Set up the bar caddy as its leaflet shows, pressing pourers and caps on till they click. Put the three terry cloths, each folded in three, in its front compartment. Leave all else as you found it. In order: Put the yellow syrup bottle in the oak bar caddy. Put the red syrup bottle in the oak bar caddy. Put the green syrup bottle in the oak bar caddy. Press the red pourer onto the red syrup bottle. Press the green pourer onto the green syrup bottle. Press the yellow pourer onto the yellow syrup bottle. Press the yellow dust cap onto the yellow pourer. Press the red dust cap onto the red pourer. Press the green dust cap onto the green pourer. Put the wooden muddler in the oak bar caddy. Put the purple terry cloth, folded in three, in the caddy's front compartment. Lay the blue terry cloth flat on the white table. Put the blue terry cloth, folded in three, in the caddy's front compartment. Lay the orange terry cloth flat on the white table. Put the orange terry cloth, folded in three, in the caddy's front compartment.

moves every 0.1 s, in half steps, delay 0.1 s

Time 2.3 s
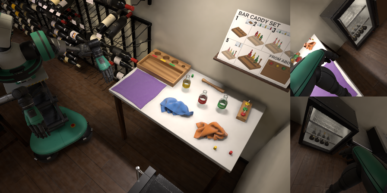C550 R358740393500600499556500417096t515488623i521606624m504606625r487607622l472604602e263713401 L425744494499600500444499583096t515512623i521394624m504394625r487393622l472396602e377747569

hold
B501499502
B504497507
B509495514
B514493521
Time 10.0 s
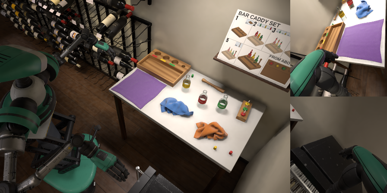C550 R461729328522594474587469462096t515488623i521606624m504606625r487607622l472604602e363713300 L423744542499600499400499496096t515512623i521394624m504394625r487393622l472396602e334747541

R464504483523536506500
R470502486518528504500
R478502489513522504500
R482500491508516503500
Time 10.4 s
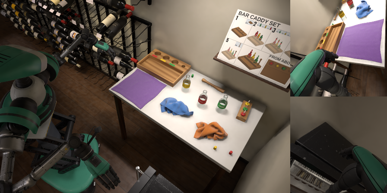C550 R454730325515598486576480438096t515488623i521606624m504606625r487607622l472604602e361710299 L423744542499600499400499496096t515512623i521394624m504394625r487393622l472396602e334747541

R489500497505510502500
hold
hold
hold
B501499503
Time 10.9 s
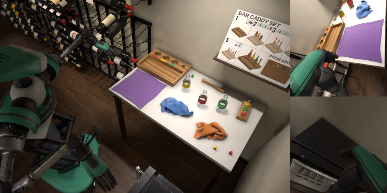C550 R452730325513598488572483433096t515488623i521606624m504606625r487607622l472604602e360710299 L423744542499600499400499496096t515512623i521394624m504394625r487393622l472396602e334747541

B503496508
B506493516
B509490523
B513487530
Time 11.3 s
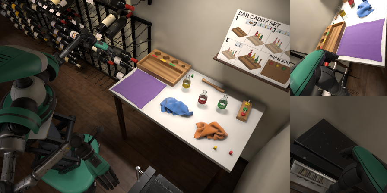C550 R455730326513598488574482435096t515488623i521606624m504606625r487607622l472604602e365710298 L421744543500600499400500494096t515512623i521394624m504394625r487393622l472396602e332747540

B515484537
B518481544
B520479550
B523476555
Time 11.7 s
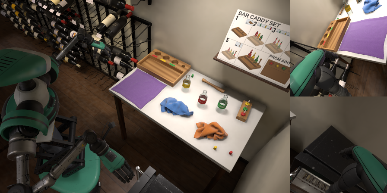C550 R472730334514598490580483443096t515488623i521606624m504606625r487607622l472604602e384710296 L415744546500600499401499484096t515512623i521394624m504394625r487393622l472396602e327747533

B525474561
B528472566
B530471571
B531469575
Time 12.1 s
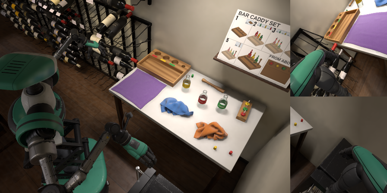C550 R497730350516598493589483458096t515488623i521606624m504606625r487607622l472604602e417710298 L403744548500600499406500466096t515512623i521394624m504394625r487393622l472396602e319747520

B533467579
B534466581
B535466584
B536465585
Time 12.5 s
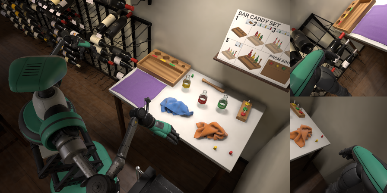C550 R524730377517598496596483479096t515488623i521606624m504606625r487607622l472604602e459710308 L388744549500600499416500446096t515512623i521394624m504394625r487393622l472396602e313747503

B537464587
B537464587
B537464587
B536465586
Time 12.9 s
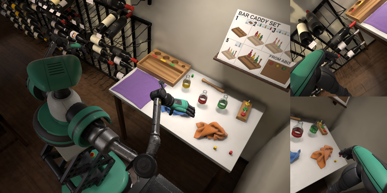C550 R547730414517599501598483504096t515488623i521606624m504606625r487607622l472604602e501710331 L372744546500600499432500426096t515512623i521394624m504394625r487393622l472396602e310747482

B535466584
B535466582
B534467580
B532468577
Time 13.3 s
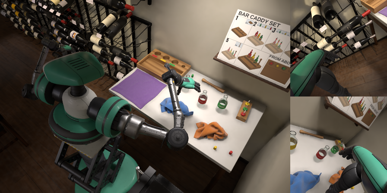C550 R560730454517598505594483528096t515488623i521606624m504606625r487607622l472604602e535710362 L357744539500600499452500412096t515512623i521394624m504394625r487393622l472396602e313747462

B530470572
B528471568
B526473563
B524475558
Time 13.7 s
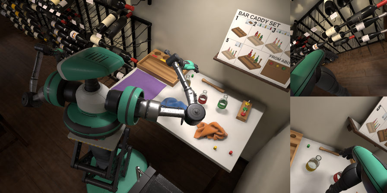C550 R562730491515599508586483548096t515488623i521606624m504606625r487607622l472604602e558710396 L346744530500600499473499404096t515512623i521394624m504394625r487393622l472396602e320747445

B522478552
B519481547
B516483540
B513486533
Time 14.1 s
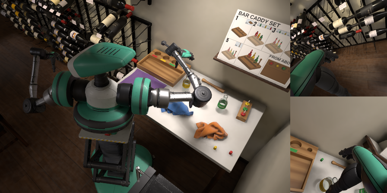C550 R559730518514599510577483561096t515488623i521606624m504606625r487607622l472604602e570710423 L339744523500600499488499401096t515512623i521394624m504394625r487393622l472396602e326747434

B510489526
B507492519
B505494511
hold
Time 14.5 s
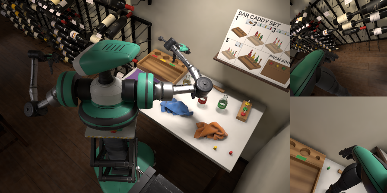C550 R555730531513599512572483567096t515488623i521606624m504606625r487607622l472604602e574710438 L336744518500600499496499400096t515512623i521394624m504394625r487393622l472396602e331747429

hold
hold
hold
hold
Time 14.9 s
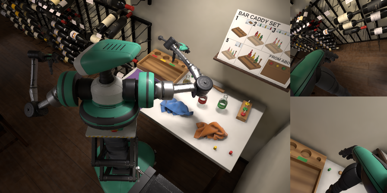C550 R555730532513598512572483568096t515488623i521606624m504606625r487607622l472604602e574710439 L336744518500600499497499400096t515512623i521394624m504394625r487393622l472396602e331747429

hold
hold
Rr500498500
Ri501500500m501500500r500475500l501490505
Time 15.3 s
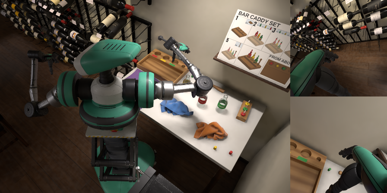C550 R555730532513598512572483567096t515488623i521606624m504606625r487607622l472604602e574710439 L336744518500600499497499400096t515512623i521394624m504394625r487393622l472396602e331747429

Ri502500500m502500500r501445484l504460505
Ri502500500r502441459l507438483
Rr502463446l506449456
Rr501488463l503476457
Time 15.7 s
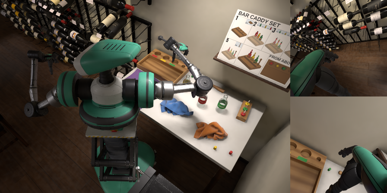C550 R555730532513598512572483567096t515488623i523605624m506606625r488552605l476562606e574710439 L336744518500600499497499400096t515512623i521394624m504394625r487393622l472396602e331747429

Rr501499485l500498474
Rr501500496l500500494
R503502496t500503501i501494501m500497500l500501496
R511510483498498501500t500509501i501488501m500491500r500500499
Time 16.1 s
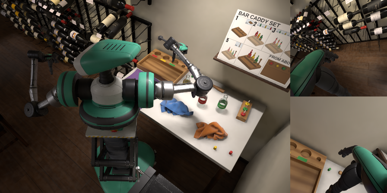C550 R555730532513598512572483567096t515488623i523606624m506606625r490540567l478539562e574710439 L336744518500600499497499400096t515512623i521394624m504394625r487393622l472396602e331747429

R521518467497496504500t500511501i500486501m500488500
R528524454496496505500t500511500i500488500m500488500
R531528448497496506500t500512500i500489500m500488500
R534532444497496506500t500513500i500489500m500488500
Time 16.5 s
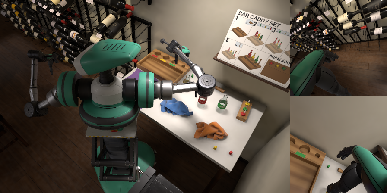C550 R559734526511599510570485570078t515499624i524590626m506594625r490540566l478539560e575695427 L336744518500600499497499400096t515512623i521394624m504394625r487393622l472396602e331747429

R535534441497494506500t500513500i500496500m500488500
R536534443495494507500t500505500i500495500m500495500
R535532446494496505500t500503500m500496500
R530528453496496505500t500503500
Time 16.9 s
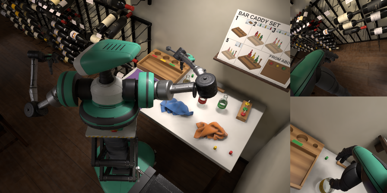C550 R566741514506600507568491573053t515513624i524581626m506581625r490540566l478539560e568679411 L336744518501600499497499400096t515512623i521394624m504394625r487393622l472396602e331747429

R523522461497496504500t501515498i499493499m500492498r500500498l501500498
R513512477t500502500i500498500m500498500r500500499l501500500
Rt500498500i500501500m500501500r500500501
Rt499493501r500500501l500500501
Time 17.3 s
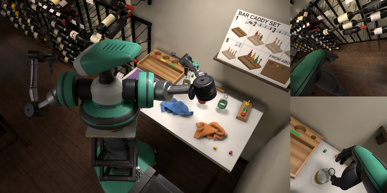C550 R571746506503600504566495575038t516522624i523575625m506575624r490540565l479539559e564674404 L336744518500600499497499400096t515512623i521394624m504394625r487393622l472396602e331747429

hold
R500504500i500501500
R500524500
R500544500
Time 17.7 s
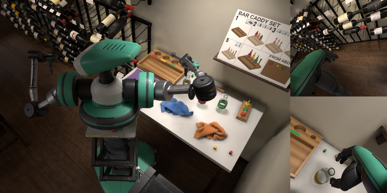C550 R571747506503600504566495575048t515515625i524578625m506579625r490540566l479539560e564675404 L336744518500600499497499400096t515512623i521394624m504394625r487393622l472396602e331747429

R500552500
R500548500
R500530500
hold
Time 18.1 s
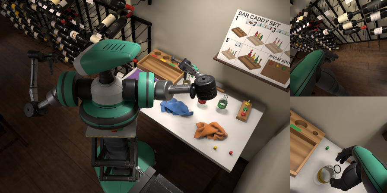C550 R571756506503600504566495575049t515515625i524578625m506579625r490540566l479539560e566677407 L336744518500600499497499400096t515512623i521394624m504394625r487393622l472396602e331747429

R499500498499500498500
hold
hold
Rt500504500i500497500m500497500
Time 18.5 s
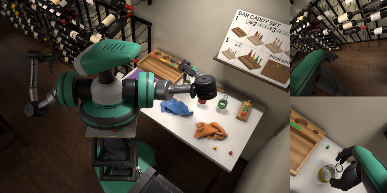C550 R571758506504600504566495575049t515515625i524578625m506579625r490540566l479539560e566677408 L336744518500600499497499400096t515512623i521394624m504394625r487393622l472396602e331747429

Rt500510500i500491500m500492500
Rt500513500i500488500m500489500
Rt500512500i500488500m500489500
Rt500511500i500488500m500489500
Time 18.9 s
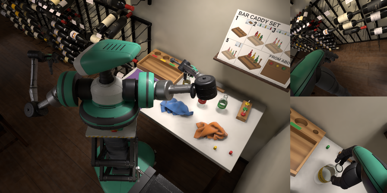C550 R571758506504600504566495575033t515523625i524570625m506571625r490540566l479539560e566677408 L336744518500600499497499400096t515512623i521394624m504394625r487393622l472396602e331747429

Rt500504500i500494500m500493500
Rt500501499i500499499m501500500
R500500500t502518494i498493497m500494497r500500498l500500499
Rt504532487i497486495m500488494r500500497l500500497
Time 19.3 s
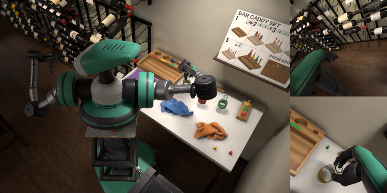C550 R571757506504600504566495575021t515528625i524563626m506564626r490540566l479539560e566677408 L336744518500600499497499400096t515512623i521394624m504394625r487393622l472396602e331747429

Rt505539481i497480492m499482491r500500497l501500497
Rt505537482r500500497
Ri497478492m499481491r500500497l501501498
Rr500500497l500500498
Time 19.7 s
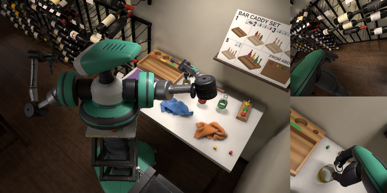C550 R571758506504600504566495575017t515532624i525563625m506564625r490540563l479539557e567677408 L336744518500600499497499400096t515512623i521394624m504394625r487393622l472396602e331747429

Rr500500497l500500498
Ri494480492r500500497l500500498
R500494500t504535483i494481492m498482491l500501498
R498474501t504534484i495482492m498483492r500501498l500501498
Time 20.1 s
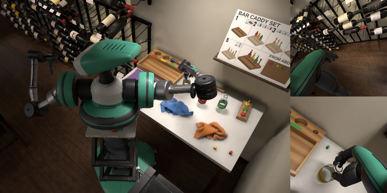C550 R571758506504600504566495575016t515532624i525562626m507564625r490540559l479540554e567677408 L336744518500600499497499400096t515512623i521394624m504394625r487393622l472396602e331747429

R499452503l500501498
R498444505
R496444509t505535483i498480492m500483492r499501499l500501499
R489452522501504502500t505536482i498479491m500482491
